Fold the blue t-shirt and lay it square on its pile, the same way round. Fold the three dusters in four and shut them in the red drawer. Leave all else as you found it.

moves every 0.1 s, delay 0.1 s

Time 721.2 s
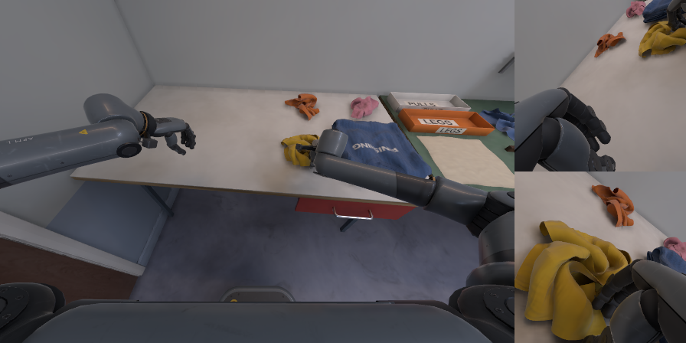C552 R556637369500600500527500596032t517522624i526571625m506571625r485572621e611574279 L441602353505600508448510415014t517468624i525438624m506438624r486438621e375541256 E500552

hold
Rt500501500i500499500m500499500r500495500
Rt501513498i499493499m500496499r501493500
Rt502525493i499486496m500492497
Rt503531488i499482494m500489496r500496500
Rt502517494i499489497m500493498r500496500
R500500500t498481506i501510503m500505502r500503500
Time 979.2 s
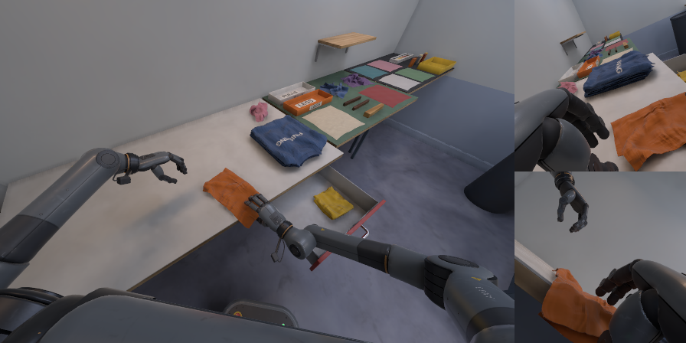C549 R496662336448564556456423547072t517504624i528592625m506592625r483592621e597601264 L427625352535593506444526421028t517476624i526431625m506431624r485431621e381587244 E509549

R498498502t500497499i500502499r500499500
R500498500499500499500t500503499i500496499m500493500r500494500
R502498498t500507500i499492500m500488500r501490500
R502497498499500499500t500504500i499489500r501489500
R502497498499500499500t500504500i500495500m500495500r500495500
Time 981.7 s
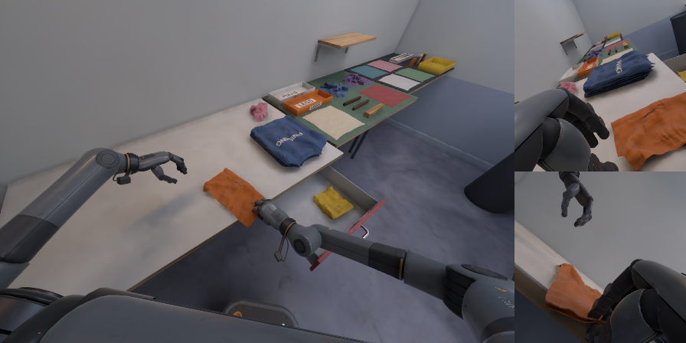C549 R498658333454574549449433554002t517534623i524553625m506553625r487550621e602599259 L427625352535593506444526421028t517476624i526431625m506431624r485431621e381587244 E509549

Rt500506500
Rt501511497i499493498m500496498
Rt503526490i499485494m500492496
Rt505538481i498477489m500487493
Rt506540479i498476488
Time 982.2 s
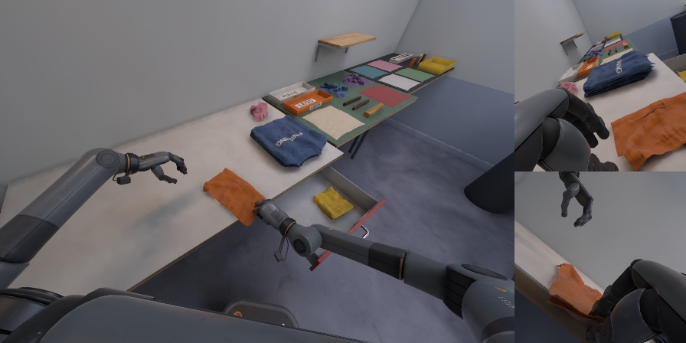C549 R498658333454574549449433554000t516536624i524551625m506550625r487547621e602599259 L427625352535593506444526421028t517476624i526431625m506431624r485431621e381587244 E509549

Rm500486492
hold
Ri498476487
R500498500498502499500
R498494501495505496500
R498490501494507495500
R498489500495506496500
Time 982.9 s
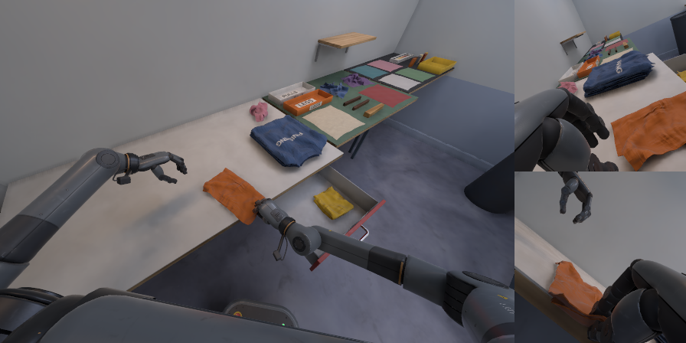C549 R498656333459578548450437560000t516537624i524550625m506550625r487547621e600607250 L427625352535593506444526421028t517476624i526431625m506431624r485431621e381587244 E509549

R498490501495505496500
R497489503494506495500
R497487505493508495500
R496483505492506494500
R495479505491504494500
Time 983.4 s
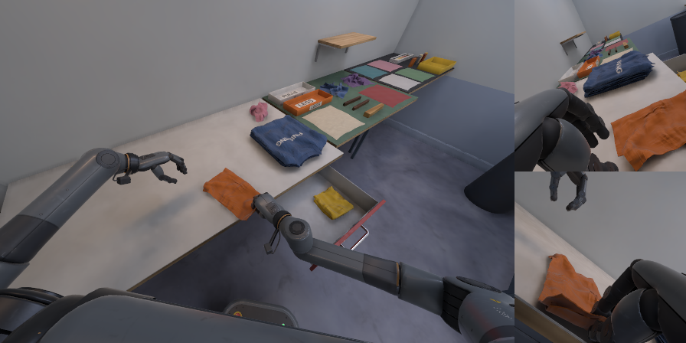C549 R497651334470585543452447570000t515537624i524550625m506550625r487547621e600603256 L427625352535593506444526421028t517476624i526431625m506431624r485431621e381587244 E509549

R494475506491502494500
R493472507491501494500
R493470509490502494500
R493470509490502494500e493468533
R493471507492501495500e493469528
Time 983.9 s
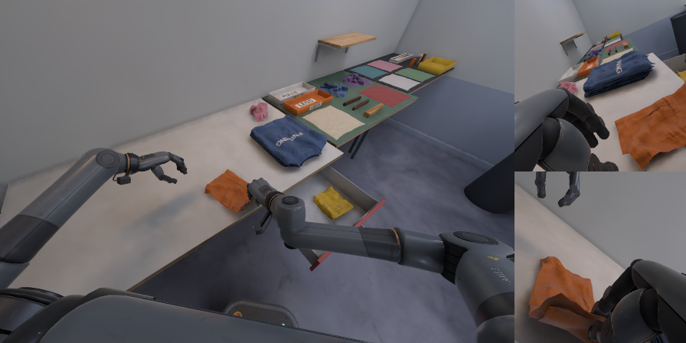C549 R495637338482594530451465580000t515537624i524550625m506550625r487547621e600589274 L427625352535593506444526421028t517476624i526431625m506431624r485431621e381587244 E509549

R494472506494501497500e494474521
R496473507495501498500
R496473507496500498500
R496473507496500497500
R496473506496501497500
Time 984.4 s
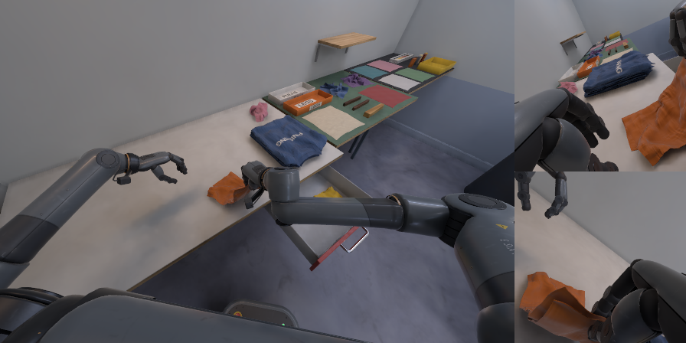C549 R492622341489598518450478584000t515537624i524550625m506550625r487547621e596573286 L427625352535593506444526421028t517476624i526431625m506431624r485431621e381587244 E509549

R497473504496501498500
R498474503496501498500e496477510
R500474502497500498500
R502475501497500498500
R504475502
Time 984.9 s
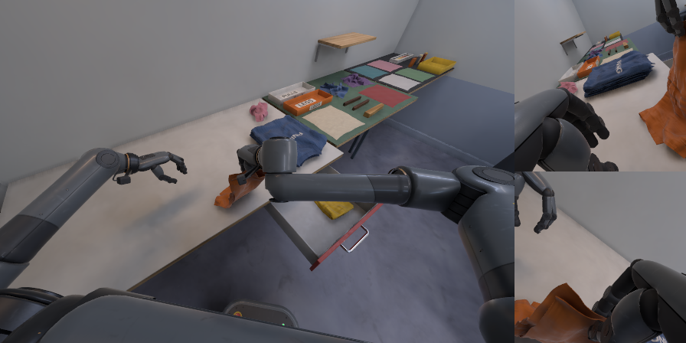C549 R491609343493599512450486586000t515537624i524550625m506550625r487547621e595564291 L427625352535593506444526421028t517476624i526431625m506431624r485431621e381587244 E509549

R506475502498500499500
R507476502498500499500
R508478503498500498500
R510481503498500499500
R511482502
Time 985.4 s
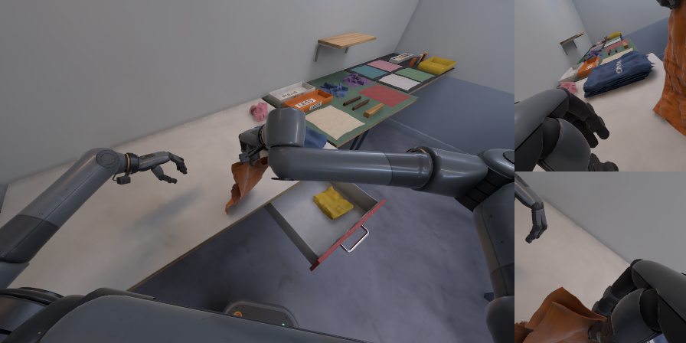C549 R494596344495600508450490586000t515537624i524549625m506550625r487547621e596556291 L427625352535593506444526421028t517476624i526431625m506431624r485431621e381587244 E509549

R513484499
R516484497e512488492
R517486496e514489490
R518487495e516491488
R514492496e511493490
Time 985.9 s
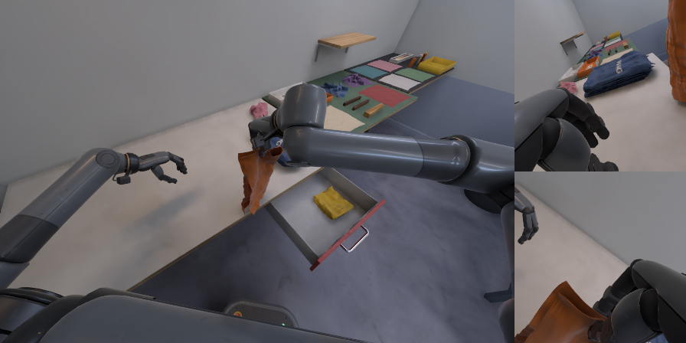C549 R502587344495600508450491586000t515537624i524549625m506550625r487547621e602550287 L427625352535593506444526421028t517476624i526431625m506431624r485431621e381587244 E509549

R507496498
hold
R500500500500500499500
hold
hold
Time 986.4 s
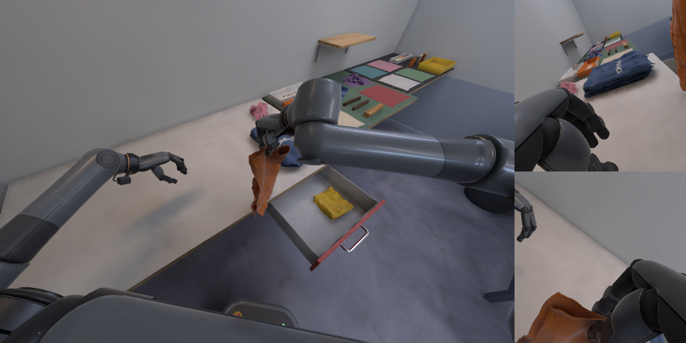C549 R506585343496600508450491586000t515537624i524549625m506550625r487547621e605548284 L427625352535593506444526421028t517476624i526431625m506431624r485431621e381587244 E509549

R500500500
hold
hold
hold
hold
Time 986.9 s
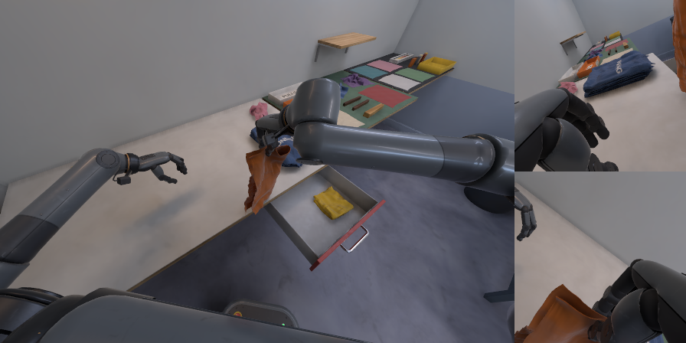C549 R505585343496600508450491586000t515537624i524549625m506550625r487547621e605548284 L427625352535593506444526421028t517476624i526431625m506431624r485431621e381587244 E509549

hold
hold
hold
hold
hold
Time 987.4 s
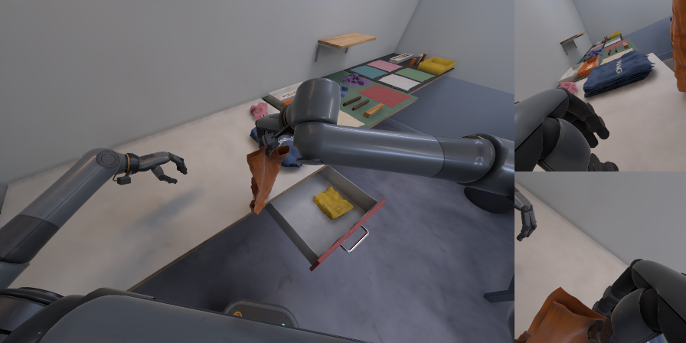C549 R505585343496600508450491586000t515537624i524549625m506550625r487547621e605548284 L427625352535593506444526421028t517476624i526431625m506431624r485431621e381587244 E509549

hold
hold
hold
hold
hold
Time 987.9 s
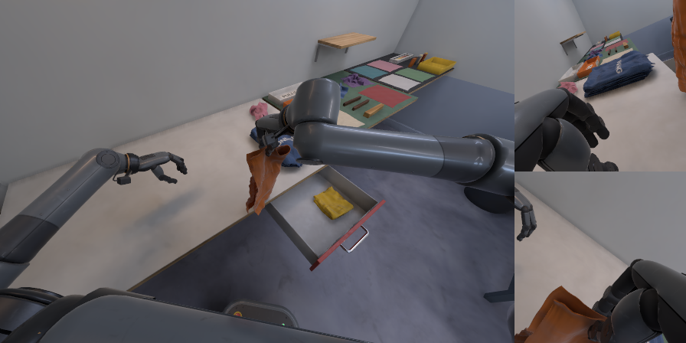C549 R505585343496600508450491586000t515537624i524549625m506550625r487547621e605548284 L427625352535593506444526421028t517476624i526431625m506431624r485431621e381587244 E509549

hold
hold
hold
hold
hold
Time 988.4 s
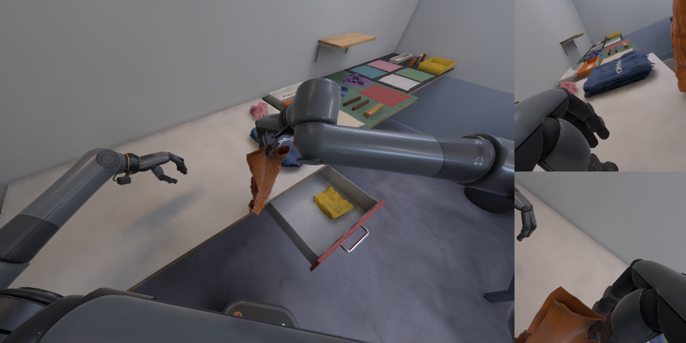C549 R505585343496600508450491586000t515537624i524549625m506550625r487547621e605548284 L427625352535593506444526421028t517476624i526431625m506431624r485431621e381587244 E509549

hold
hold
hold
hold
R520501498499503500500
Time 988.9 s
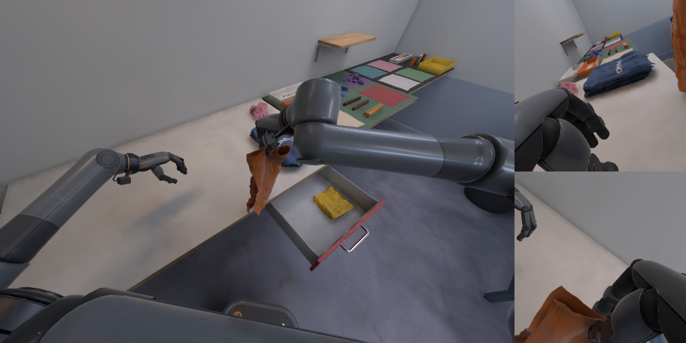C549 R505585343496600508450491586000t515537624i524549625m506550625r487547621e605548284 L427625352535593506444526421028t517476624i526431625m506431624r485431621e381587244 E509549

R539502496498506499500
R546502494498508499500
R543503494498508499500
R539504495498508499500
R534504496497508499500
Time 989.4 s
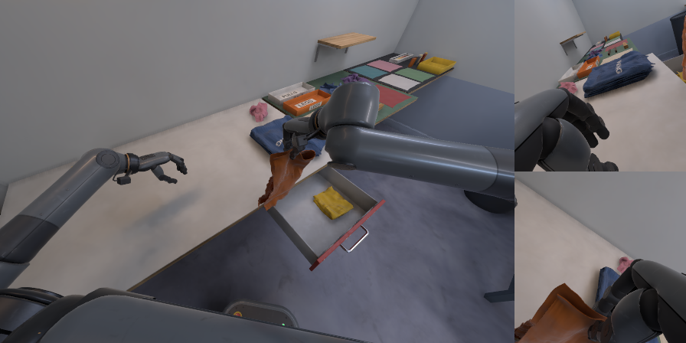C549 R525587341498600505460494592000t515537624i524549625m506550625r487547621e614547273 L426625352535593506444526421028t517476624i526431625m506431624r485431621e380587244 E509549

R531505496496507498500
R530505496496506498500e510491480
R528505496496506499500i498477488e507489482
R526506496495507499500e506493485
R524507496495507498500
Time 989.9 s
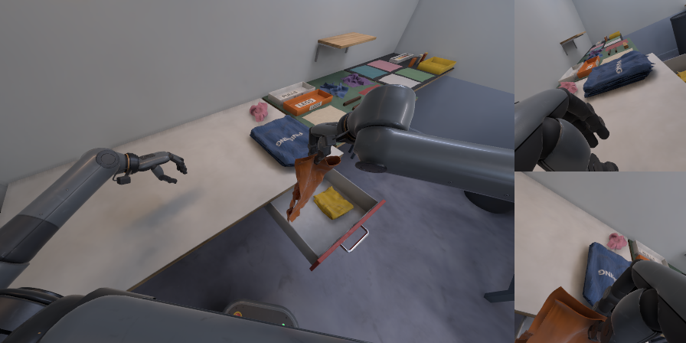C549 R541589338500600499473501596000t515537624i524549625m506550625r487547621e621543261 L427625352535593506444526421028t517476624i526431625m506431624r485431621e381587244 E509549

R522508496495506498500
R520509495495506499500
R519510493496506499500
R518513489498506499500
R517517486499505499500
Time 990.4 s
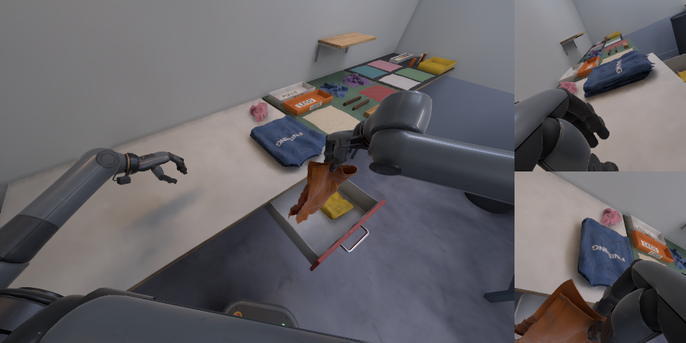C549 R553594335501600490484510598000t515537624i524549625m506550625r487547621e624541254 L427625352535593506444526421028t517476624i526431625m506431624r485431621e381587244 E509549

R516521484499505500500
R515523484500504500500
R512522486500504500500
R509519489500504500500e504510487
R508518490500503500500e504523488
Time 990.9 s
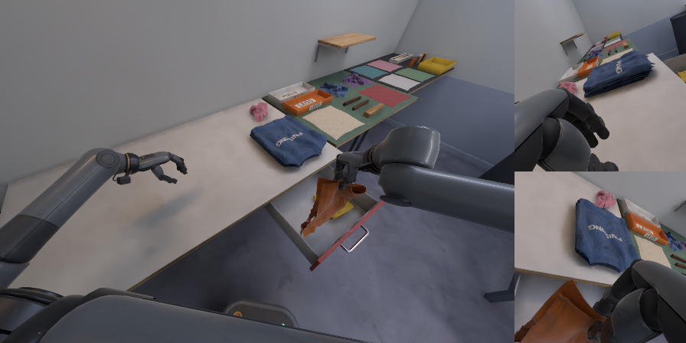C549 R561605327501599490493510599000t515537624i524549625m506550625r487547621e626541244 L427625352535593506444526421028t517476624i526431625m506431624r485431621e381587244 E509549

R507518491e503531488
R507518492500501500500e503528488
R506517492e502519490
R504516494500501500500e501511493 Le500498500
R503516495
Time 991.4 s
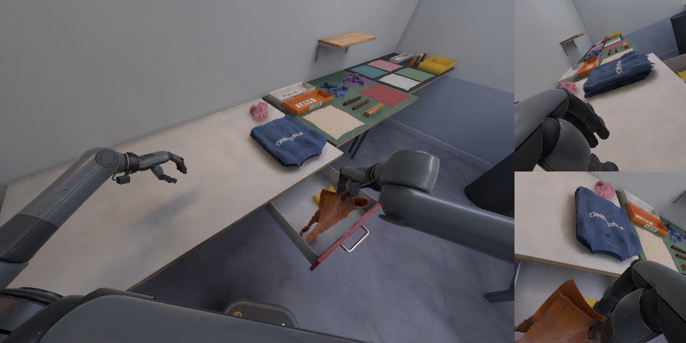C549 R564614323500599490495510599000t515537624i524549625m506550625r487547621e628553237 L427625352535593506444526421028t517476624i526431625m506431624r485431621e380586244 E509549

R502512497500501500500
R501506499
R500502500
hold
hold
